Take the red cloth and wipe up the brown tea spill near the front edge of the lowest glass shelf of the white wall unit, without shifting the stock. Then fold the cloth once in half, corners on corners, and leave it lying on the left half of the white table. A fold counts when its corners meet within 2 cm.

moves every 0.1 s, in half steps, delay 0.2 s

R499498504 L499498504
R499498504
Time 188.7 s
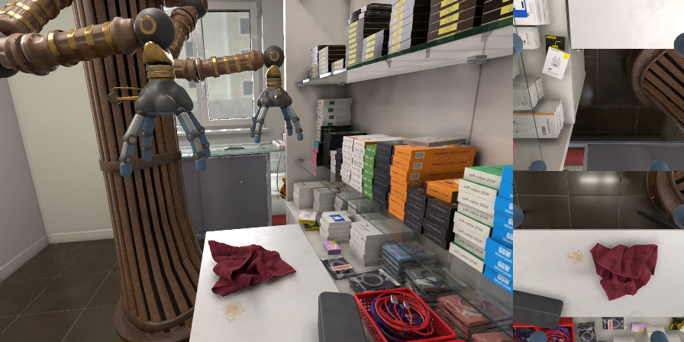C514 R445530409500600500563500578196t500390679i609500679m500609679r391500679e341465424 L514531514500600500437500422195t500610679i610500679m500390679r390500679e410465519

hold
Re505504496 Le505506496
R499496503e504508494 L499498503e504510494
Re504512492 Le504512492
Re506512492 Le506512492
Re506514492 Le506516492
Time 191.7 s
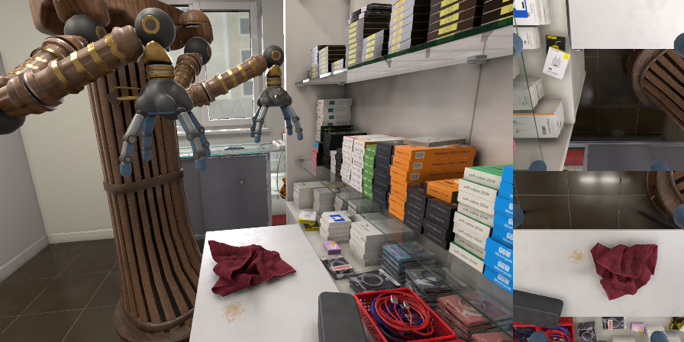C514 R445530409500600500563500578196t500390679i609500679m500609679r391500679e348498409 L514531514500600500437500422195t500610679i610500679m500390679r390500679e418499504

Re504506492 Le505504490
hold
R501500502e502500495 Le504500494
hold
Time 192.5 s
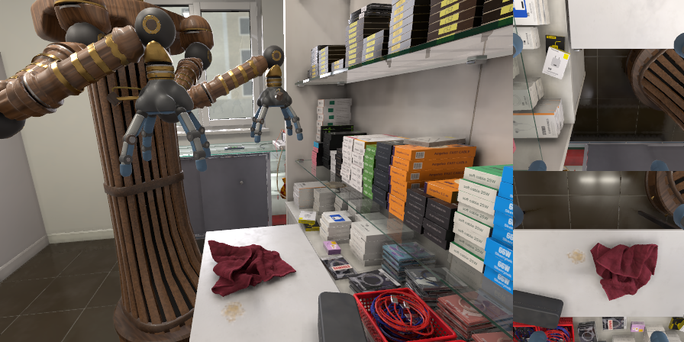C514 R445530409500600500563500578196t500390679i609500679m500609679r391500679e349500407 L514531514500600500437500422195t500610679i610500679m500390679r390500679e419501502

L501500502t500499500i499500500m500501500r501500500
R500500500499500498500t500506500i494500500m500494500r506500500e494494496 L498504494500504500500t500494500i494500500m500506500r506500500e494492496
R501500496500498494500t500512500i489500500m500489500r511500500e485488493 L493512486500510500500t500488500i488500500m500512500r512500500e482484492
R501500491503498490500t500511500i489500500m500489500r511500500e475488494 L485520469500518500500t500489500i488500500m500512500r512500500e466468487
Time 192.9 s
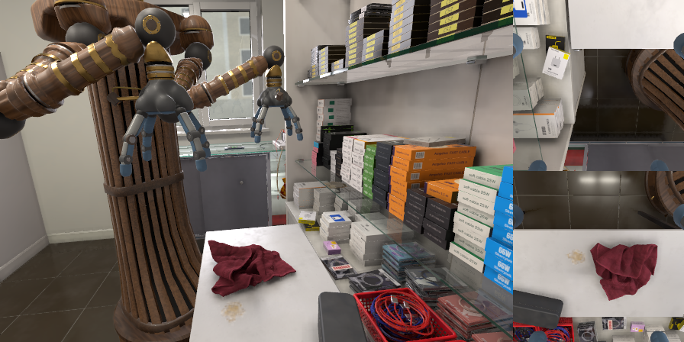C514 R445530409500600500563500578196t500391679i609500679m500609679r391500679e349500407 L514531514500600500437500422195t500609679i609500679m500391679r391500679e419501502

R502502487504498486500t500508500i489500500m500489500r511500500e468492499 L480528456500524500500t500491500i489500500m500511500r511500500e453452481
R503504480504496482500t500506500i489500500m500489500r511500500e457490498 L476536445499530498500t500495500i489500500m500511500r511500500e448436478
R505506477505496479500t500505500i489500500m500489500r511500500e451488500 L472542438499534498500t500495500i489500500m500511500r511500500e448434480
R505504477505496479500t500506500i489500500m500489500r511500500e457502509 L470544432500536500500t500494500i489500500m500511500r511500500e457466494
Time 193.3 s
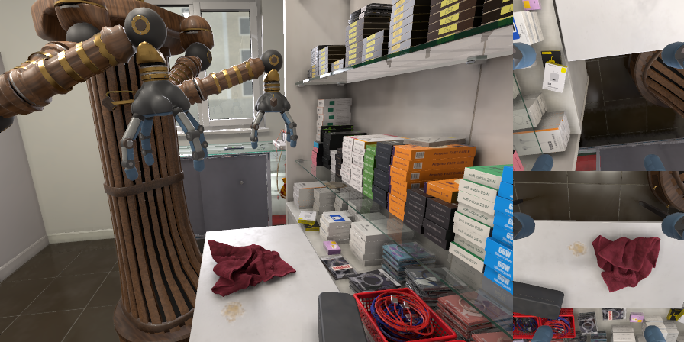C514 R446531406509600502561493579171t500404679i595500679m500595679r405500679e343498406 L511536505500600500426500433170t500595679i594500679m500406679r406500679e412494499

R507504478505496477500t500507500i489500500m500489500r511500500e464522519 L472544434500538500500t500493500i489500500m500511500r511500500e469504509
R507506478505494477500t500508500i489500500m500489500r511500500 L475544435499538498500t500492500i489500500m500511500r511500500e476522515
R507506478505494477500t500508500i489500500m500489500r511500500 L475544435497536499500t500492500i488500500m500512500r512500500
R505506479505496479500t500508500i489500500m500489500r511500500 L472544434498536501500t500491500i488500500m500512500r512500500
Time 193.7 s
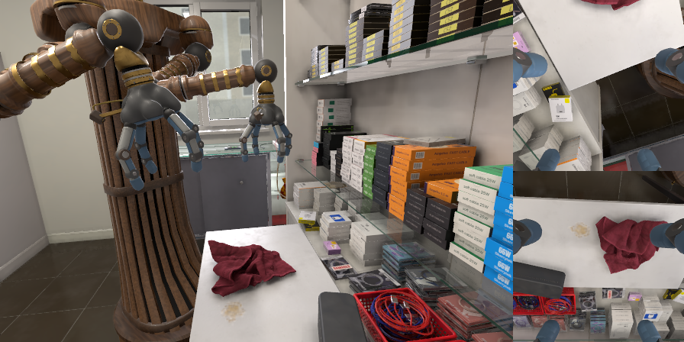C514 R447533400525597507556480580149t500412679i581500679m500581679r419500679e334498408 L505546490500600501410500456148t500588679i580500679m500420679r420500679e403487498

R505506477505496479500t500509500i489500500m500489500r511500500 L472544434498536501500t500491500i488500500m500512500r512500500
R505506477505496477500t500509500i495500500m500495500r505500500 L472544434498536501500t500491500i488500500m500512500r512500500
R505506477503496478500t500509500i495500500m500495500r505500500 L472544434497536499500t500491500i488500500m500512500r512500500
R505506477503496480500t500510500e496540531 L473542435497536499500t500490500i488500500m500512500r512500500e499514509
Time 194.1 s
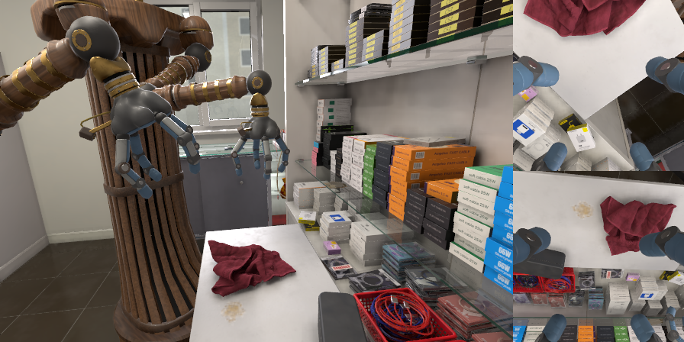C514 R449534395539591512548468582125t500423679i568500679m500568679r432500679e328505413 L499557475500600501402500483123t500576679i566500679m500434679r434500679e399492501

R507506478505496479500t500502499i494500499m500494499r506500499 L473542435498536501500t500488500i489500500m500511500r511500500e504510505
R507506478505496479500t500510499i482500497m500482497r518500497 L473548437498536501500t500488500i494500500m500506500r506500500e510514505
R506506476505496479500t500501500i499500500m500499500r501500500 L477552440497536499500t500488500i496500500m500504500r504500500
R506506476505496477500t500502501i505500501m500505501r495500501 L480556443496536499500t500499499i498500499r502500499
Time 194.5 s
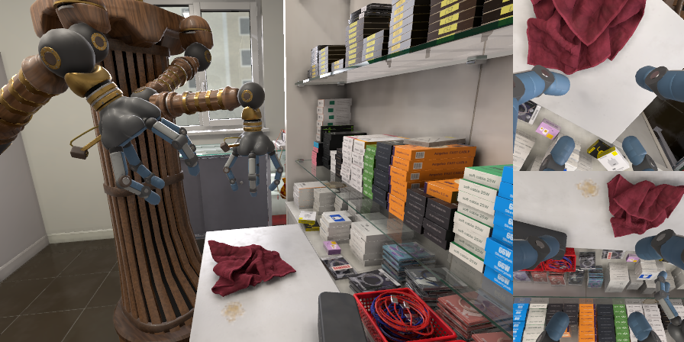C514 R451536389553583517540458582112t500432679i563500679m500563679r437500679e326513419 L493567459500600501401500511096t500563679i552500679m500448679r448500679e398496503

R505506479505496477500t500499500 L484564450498536501500t500494498i488500497m500512497r512500497e530538513
R505506479503496480500 L486572456498536501500t500497500i499500500m500501500r501500500e536540513
R506506476503498480500 L490576461498536501500e536530511
R506508476505496479500 L491576463496534499500t500497501m500495501e536524506
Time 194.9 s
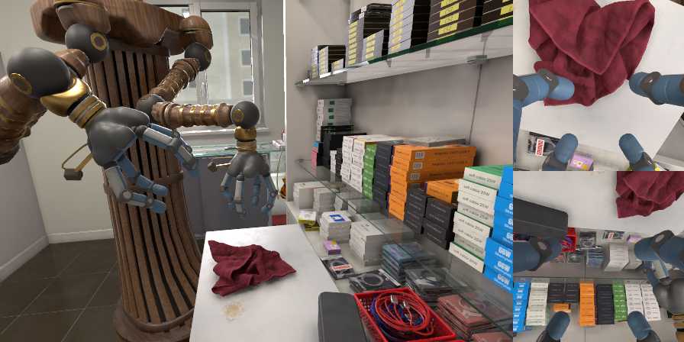C514 R453537383565573522529449581109t500435679i564500679m500564679r436500679e326518424 L489581447500600501407500538080t500555678i545500678m500455678r455500678e402502505

R506506476505496479500 L492576467496530499500t500495499i494500498m500506498r506500498
R507506478505496479500 L494572477498522501500t500497500i501500500m500499500r499500500
R507506478505496477500 L497568486498514501500t500499500
R507506483503496480500 L500558494
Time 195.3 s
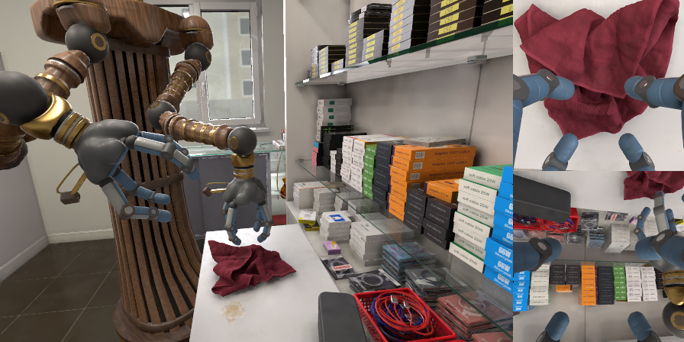C514 R455538378575561527518442580110t500435679i564500679m500564679r436500679e328522427 L486598438500600501419500559076t500550678i546500678m500454678r454500678e409508507

R505504485503498484500 L501548502497502499500
R502502489502500489500 L501532504
R501500496502500493500 L501520504
hold
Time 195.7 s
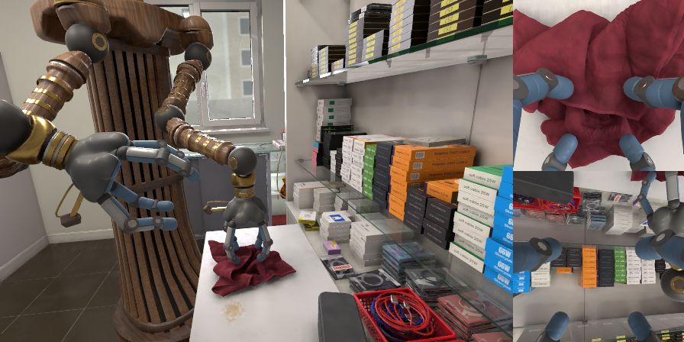C514 R457540373582549531507438578110t500435679i564500679m500564679r436500679e331525429 L486610436500600501422500563079t500549679i549500679m500451679r451500679e416512509

R501498502
hold
hold
hold
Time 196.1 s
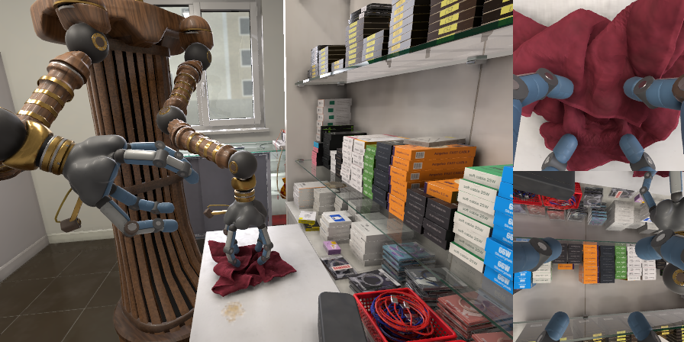C514 R457540372583547532506438578110t500435679i564500679m500564679r436500679e332525429 L486612436500600500422500563079t500549679i549500679m500451679r451500679e417513510

hold
R500496506 L499498504
R498496507 L500496506
R498496507
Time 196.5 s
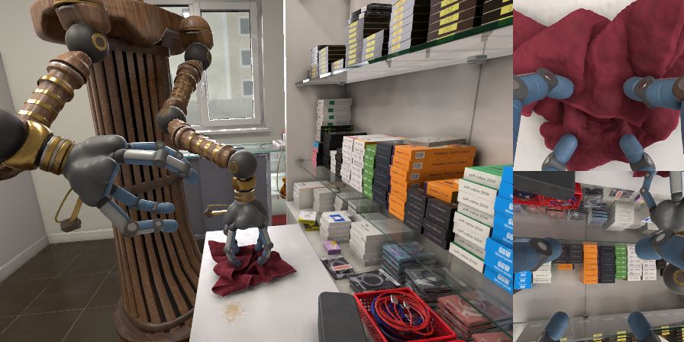C514 R457540372583547531506438578110t500435679i564500679m500564679r436500679e332525429 L486612436500600500422500563079t500549679i549500679m500451679r451500679e417513510

hold
hold
hold
L499500503
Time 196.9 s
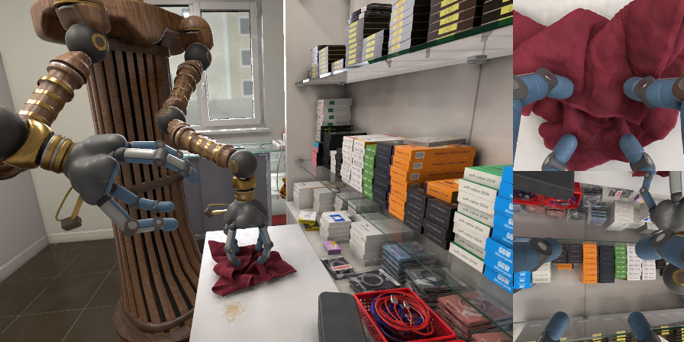C514 R457539373583547531506438578110t500435679i564500679m500564679r436500679e332526430 L486612437500600500422500563079t500549679i549500679m500451679r451500679e416513510

L499504503e509494495
L499508503e511494494
L499508503
L499510504
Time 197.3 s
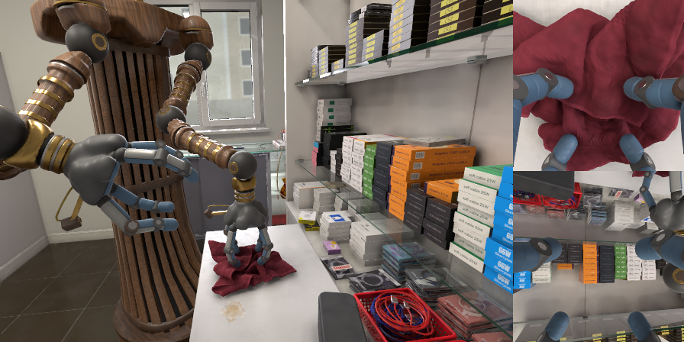C514 R457540373583547531506438578110t500435679i564500679m500564679r436500679e332526430 L486613437500600500422500563079t500549679i549500679m500451679r451500679e416513510

L499510504
L499510503
L499508503
L501508502
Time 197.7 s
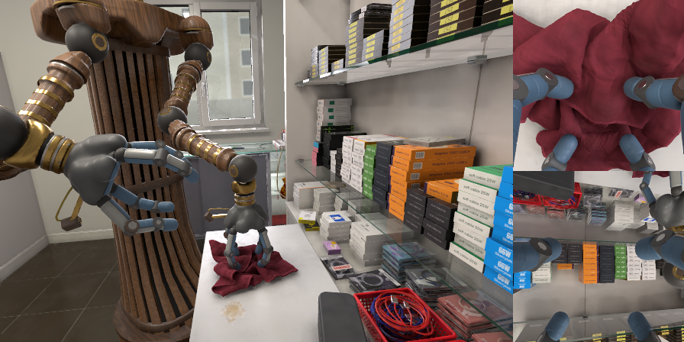C514 R457540373583547531506438578110t500435679i564500679m500564679r436500679e332526430 L486616437500600500422500563079t500549679i549500679m500451679r451500679e417513510

L501508502
L499510503
L499510503
L499508503
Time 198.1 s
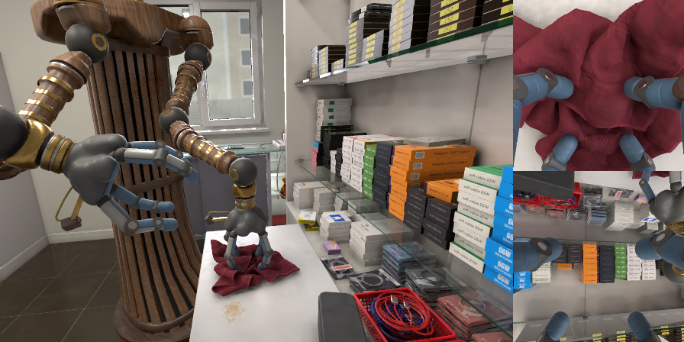C514 R457540373583547531506438578110t500435679i564500679m500564679r436500679e332526430 L486618437500600500422500563079t500549679i549500679m500451679r451500679e419514510

L499508503
L499510503
L499512503i501500500
L499496504m500499500r499500500
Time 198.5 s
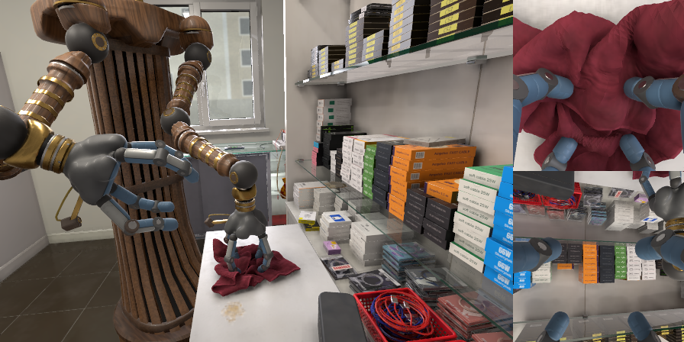C514 R457539373583547531506438578110t500435679i564500679m500564679r436500679e332526430 L486620437500600500422500563079t500549678i549500679m500451679r451500679e420514510

Lt500501501
hold
Lt500501501
hold
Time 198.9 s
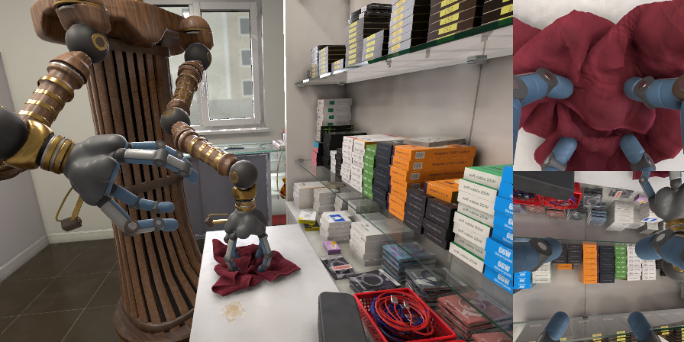C514 R457540373583547531506437578110t500435679i564500679m500564679r436500679e332526430 L486620437500600500422500563079t500549679i549500678m500450679r450500679e420514510

Lt500502500
Lt500497500i498500500m500502500r502500500
Lt500495500i496500500m500505500r504500500
Lr504500500
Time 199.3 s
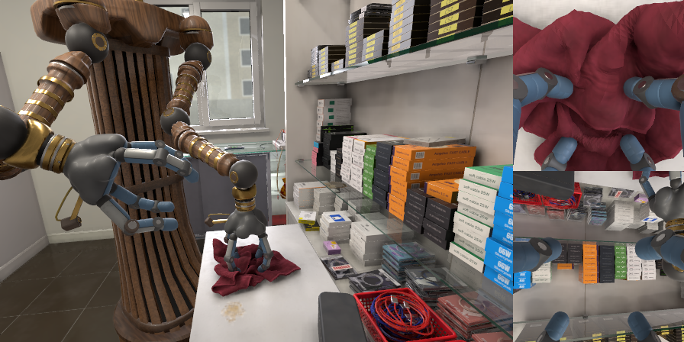C514 R457539373583547531506438578110t500435679i564500679m500564679r436500679e332526430 L486619437500600500422500563079t500549679i550500678m500450679r450500679e420514510

Lt500495500i496500500m500505500r504500500
Lt500495500i496500500m500505500r504500500
Lt500495500i496500500r504500500
Lt500495500i496500500m500505500r504500500
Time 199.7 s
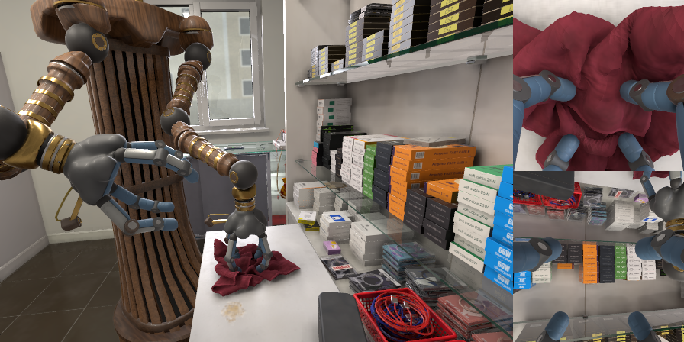C514 R457540373583547531506438578110t500435679i564500679m500564679r436500679e332526430 L486619437500600500422500563068t500543679i545500678m500455679r454500679e420514510

Lt500495500i496500500m500505500r505500500
Lt500495500i496500500m500505500
Lt500495500i496500500m500505500r505500500
Lt500495500i496500500m500505500r505500500
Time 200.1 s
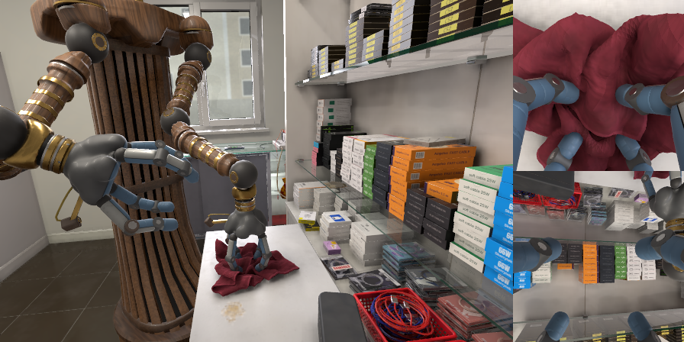C514 R457540373583547531506438578110t500435679i564500679m500564679r436500679e332526430 L486619437500600500422500563057t500537679i541500679m500461679r459500679e420514510

Lt500495500i496500500m500505500r505500500
Lt500495500i496500500m500505500r505500500
Lt500495500i496500500m500505500r505500500
Lt500495500i496500500m500505500r505500500
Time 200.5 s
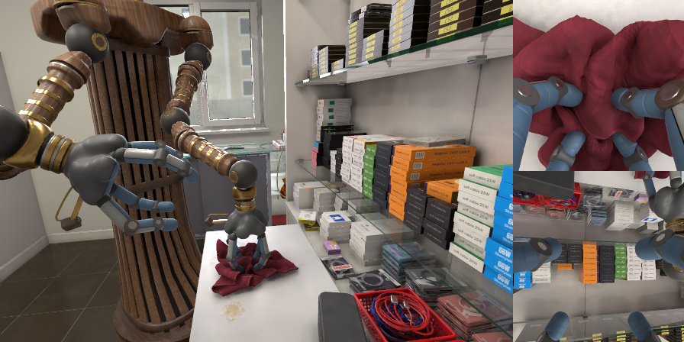C514 R457540373583547531506438578110t500435679i564500679m500564679r436500679e332526430 L486619437500600500422500563046t500532679i536500679m500466679r464500679e420514510

Lt500495500i495500500m500506500r505500500
Lt500495500i495500500m500506500r506500500
Lt500495500i495500500m500506500r506500500
Lt500495500i495500500m500507500r506500500
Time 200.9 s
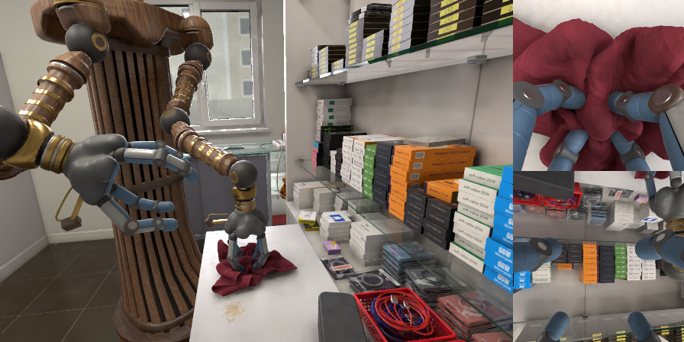C514 R457540373583547531506438578110t500435679i564500679m500564679r436500679e332526430 L486619437500600500422500563034t500526679i532500679m500472679r469500679e420514510

Lt500495500i495500500m500507499r506500499
Lt500494500i494500500m500508499r507500499
Lt500494499i494500499m500508498r507500499
Lt500499499i493500499m500508499r507500499
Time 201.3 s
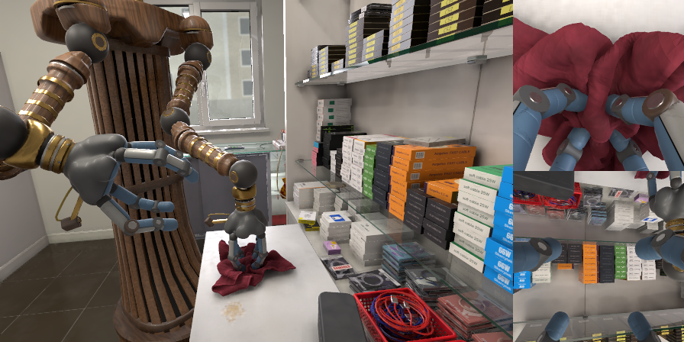C514 R457540373583547531506438578110t500435679i564500679m500564679r436500679e332526430 L486619437500600500422500563024t500521680i527500679m500477680r474500680e420514510

Li493501499m500508498r508500499
Li493501499m500503498r504500498
Li496500499m500505498r505499498
Lt500495498i492500496m499510496r509499496
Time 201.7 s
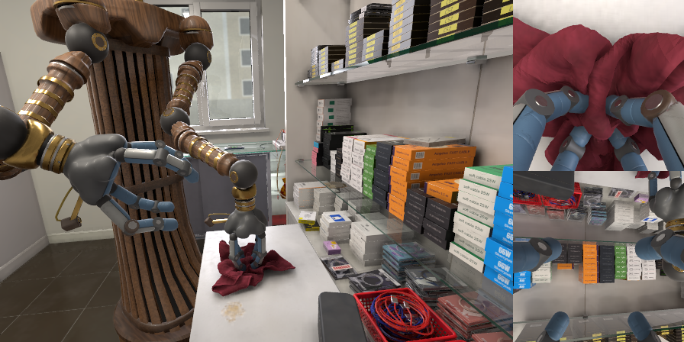C514 R457540373583547531506438578110t500435679i564500679m500564679r436500679e332526430 L486619437500600500422500563020t500520679i524500681m501480681r477501681e420514510

Lt500492496i488500493m499515493r514499493
Lt500490495i485500492m499517491r516499492
hold
hold
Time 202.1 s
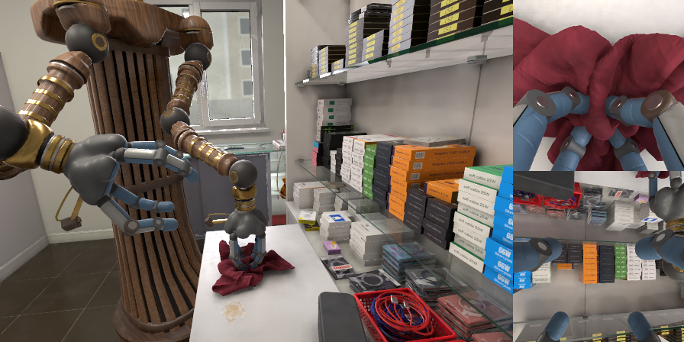C514 R457540373583547531506438578110t500435679i564500679m500564679r436500679e332526430 L486619437500600500422500563017t500519679i522500680m501482680r479501680e420514510

Lm499515492
hold
hold
L499492503
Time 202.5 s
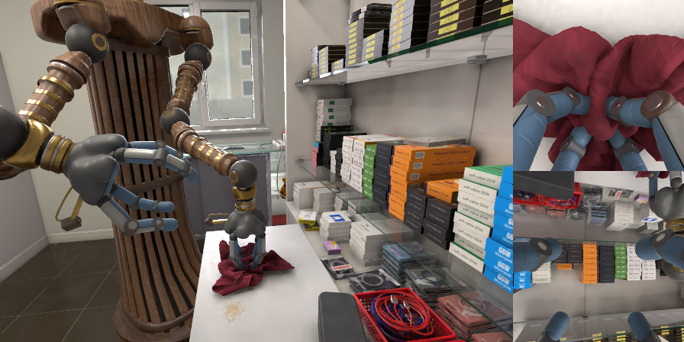C514 R457540373583547531506438578110t500435679i564500679m500564679r436500679e332526430 L486619437500600500422500563016t500519678i522500679m501483680r480501680e420514510

L499478503
L499458503
L501440504
L501424504
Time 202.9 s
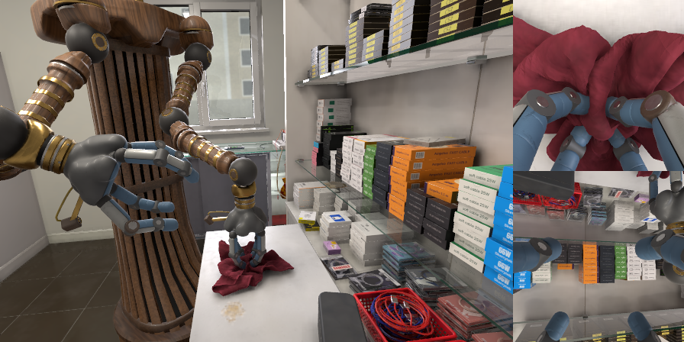C514 R457540373583547531506437578110t500435679i564500679m500564679r436500679e332526430 L486616437500600500422500563016t500518678i522500679m501483680r480501679e419514510

L501414504e476472485
L507410508501500496500e475470483
L512408511502500493500e476474487
L520406514502500489500e478480491
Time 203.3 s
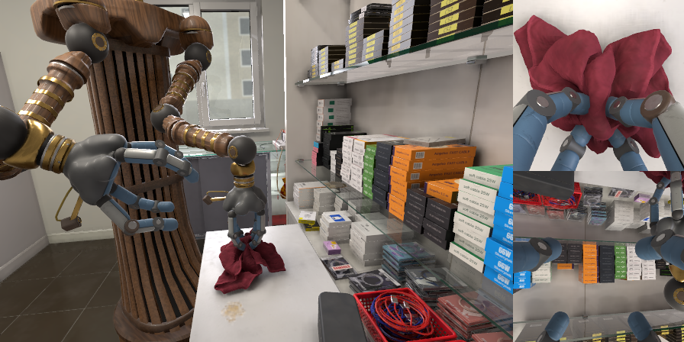C514 R457539373583547532506438578110t500435679i564500679m500564679r436500679e332526430 L487600437501600499422501563016t500518678i522500679m501483680r480501679e412511509

L528404518503500484500
L528402520504500482500
L531402521504498482500
L535406520504500482500e489484493
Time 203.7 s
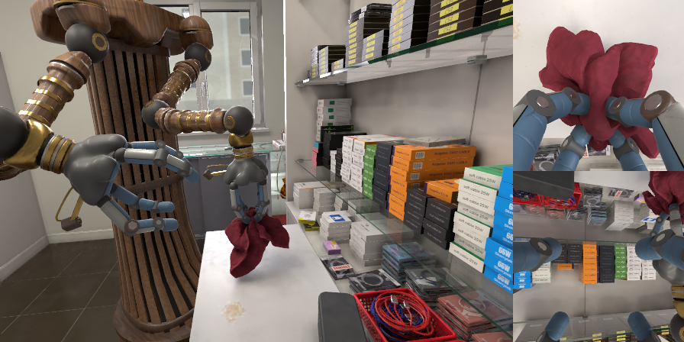C514 R457540373583547532506437578110t500435679i564500679m500564679r436500679e332526430 L492579440511599500423508563016t500518678i522500679m501483680r480501679e405507508

L540412522503500480500e495486491
L550430527503500480500e505496496
L562448531503500480500e516504498
L577468536501498480500e526514501
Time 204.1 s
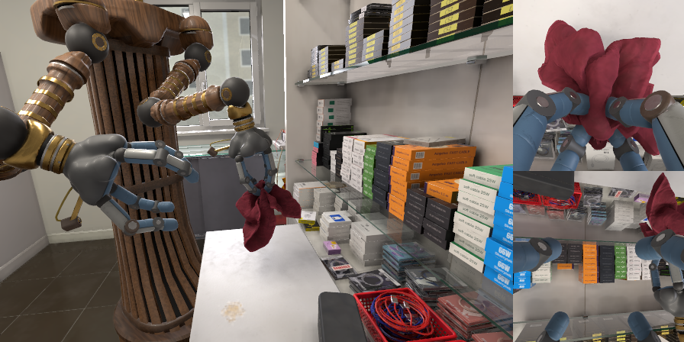C514 R457540373583547532506437578110t500435679i564500679m500564679r436500679e332526430 L500559444525597502425518563016t500518678i522500679m501483680r480501679e401504507

L586486539501498480500e534522505
L593494541503500478500e539526507
L593496539503500478500e539526509
L583498536501500480500e538524510
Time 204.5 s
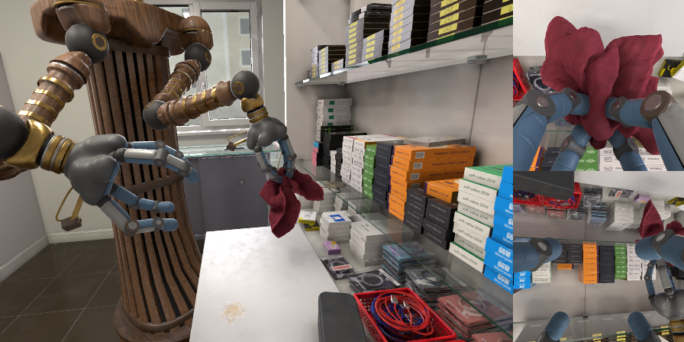C514 R457540373583547531506438578110t500435679i564500679m500564679r436500679e332526429 L518553451538592504427528563015t500518678i522500679m501483680r480501679e406507508

L568498531500500483500e531520510
L549498525500500487500e524514506
L529498515501500491500
L513498508
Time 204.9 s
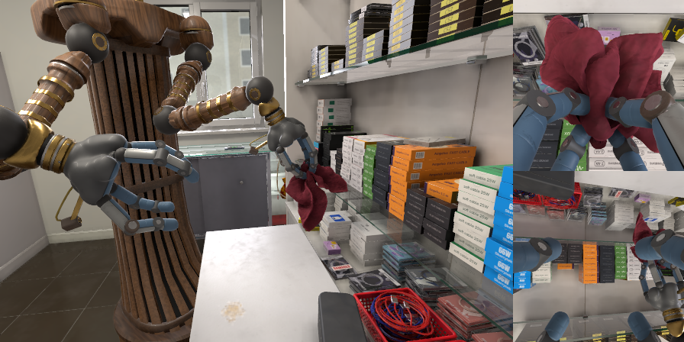C514 R457540373583547531506438578110t500435679i564500679m500564679r436500679e332526430 L536553458550586505432536563015t500518678i522500679m501483680r481501679e413512510

L504498505
hold
hold
hold
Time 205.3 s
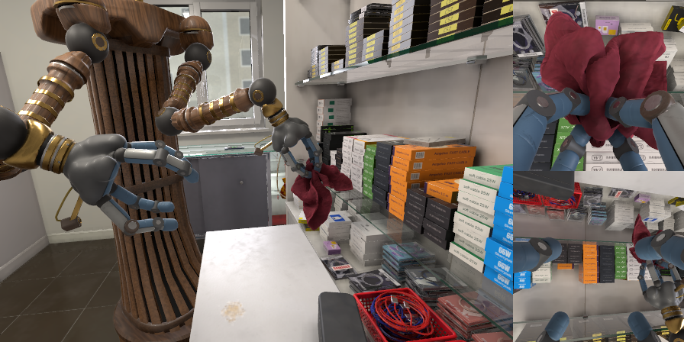C514 R457540373583547531506438578110t500435679i564500679m500564679r436500679e332526430 L539552459552585506433537564015t500518678i522500679m501483680r481501679e415513510

hold
hold
hold
hold
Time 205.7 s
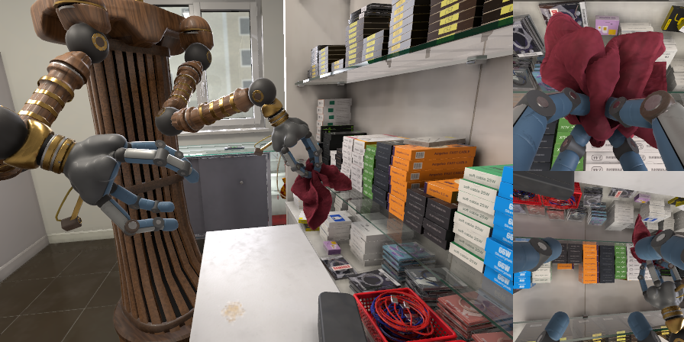C514 R457540373583547531506438578110t500435679i564500679m500564679r436500679e332526430 L539553460552585506433537564015t500518678i522500679m501483680r481501679e415514510

hold
hold
hold
hold
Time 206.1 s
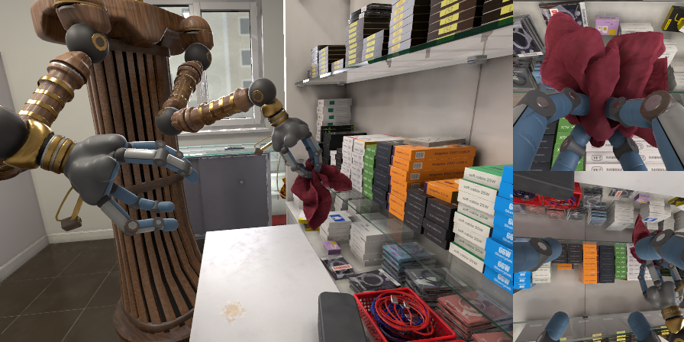C514 R457540373583547531506438578110t500435679i564500679m500564679r436500679e332526430 L539553460552585506433537564015t500518678i522500679m501483680r481501679e415514510

hold
hold
hold
hold
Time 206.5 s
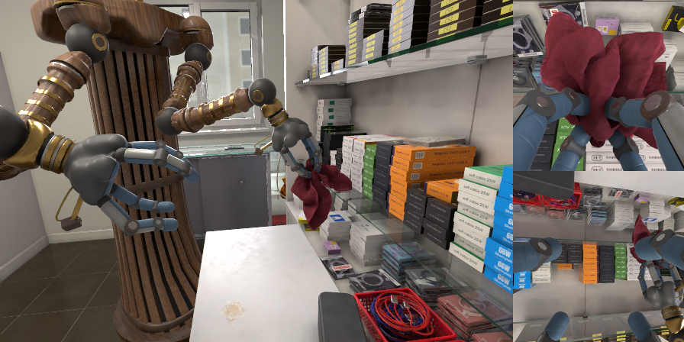C514 R457540373583547531506438578110t500435679i564500679m500564679r436500679e332526430 L539553460552585506433537564015t500518678i522500679m501483680r481501679e415514510

hold
hold
hold
hold
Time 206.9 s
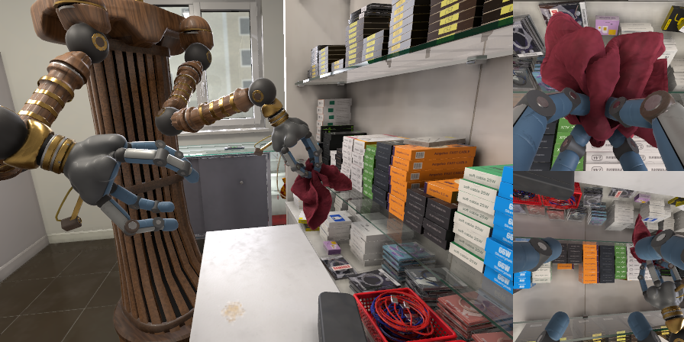C514 R457540373583547531506438578110t500435679i564500679m500564679r436500679e332526430 L539553460552585506433537564015t500518678i522500679m501483680r481501679e415513510

hold
L497498503499500503500
L494498502498500507500
L490500501497500516500
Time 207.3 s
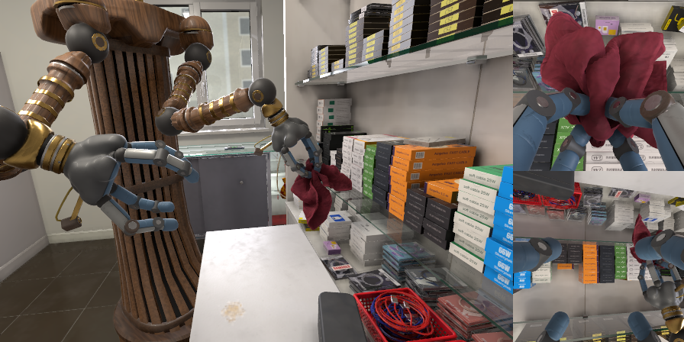C514 R457540373583547531506438578110t500435679i564500679m500564679r436500679e332526430 L539553459552585506432537564015t500518678i522500679m501483680r481501679e415513510

L485500499498500524500
L482500498497502529500
L482502498497500533500
L480502499496500536500
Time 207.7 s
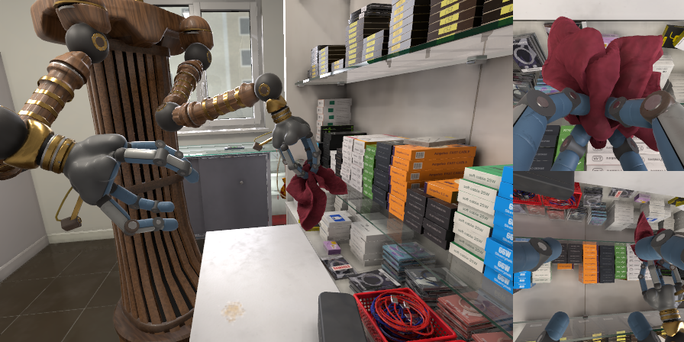C514 R457540373583547531506438578110t500435679i564500679m500564679r436500679e332526430 L536553459540592504428528563015t500518678i522500679m501483680r481501679e417509507

L480500499496500536500
L482504498495500534500
L489510498496500531500e549456476
L503518501496500525500
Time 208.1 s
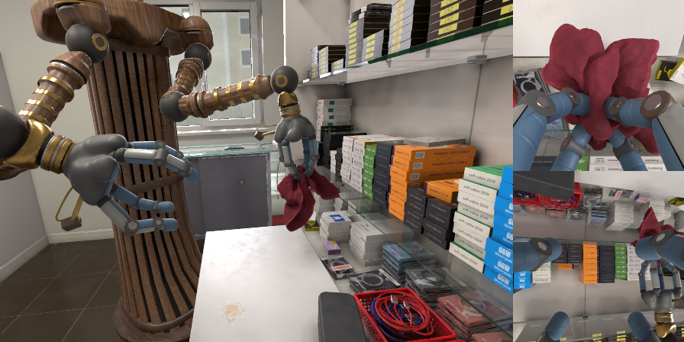C514 R457540373583547531506438578110t500435679i564500679m500564679r436500679e332526430 L531554457515599501423511563015t500518678i522500679m501483680r481502679e424500500

L515524501498500518500
L529528503500500511500
L540528505
L549522506499500496500
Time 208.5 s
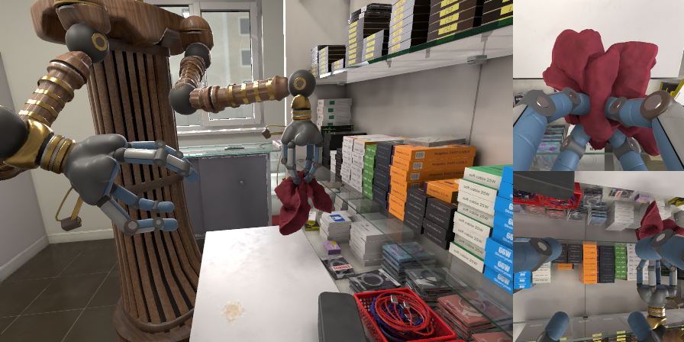C514 R457540373583547531506438578110t500435679i564500679m500564679r436500679e332526430 L531559457499600500422499563015t500518678i522500679m502483680r481502679e434494497

L553512506499500490500
L554504508499500485500
L556500508500500481500
L551498507502500476500
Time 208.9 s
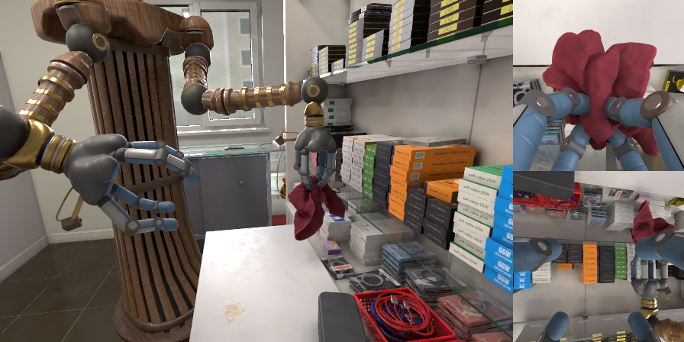C514 R457540373583547531506438578110t500435679i564500679m500564679r436500679e332526430 L543564457502600500422502563015t500518678i522500679m502483680r481502679e444494498

L547498507503500473500e498514507
L539498507502500470500
L534496507501500468500
L528496507503500467500
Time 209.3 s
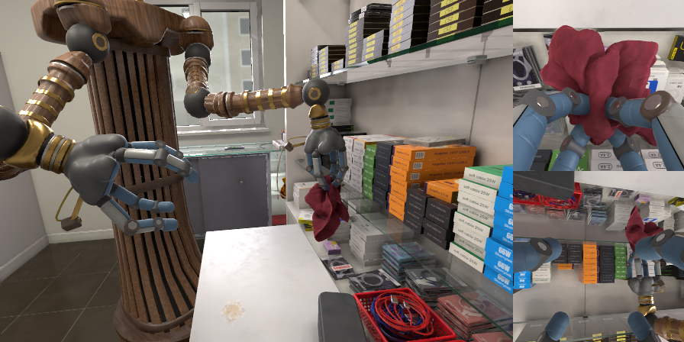C514 R457540373583547531506438578110t500435679i564500679m500564679r436500679e332526430 L555564458520598502424514563015t500518678i522500679m502483680r481502679e446497500

L524498506503500471500
L517498505501500480500
L512498504500500487500
hold
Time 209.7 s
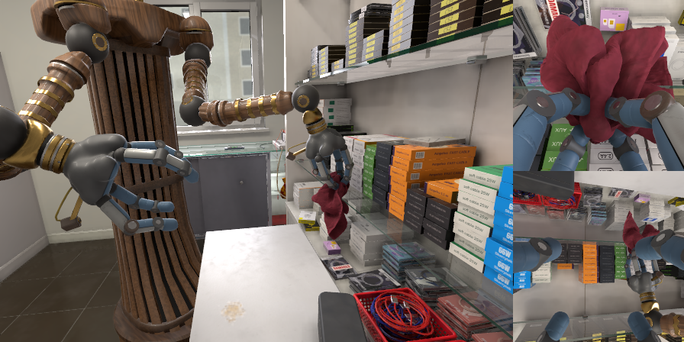C514 R457539373583547531506438578110t500435679i564500679m500564679r436500679e332526430 L561563459540592504428528564015t500517678i521500679m502483680r481502679e440505504

hold
L499498503499500498500
hold
hold
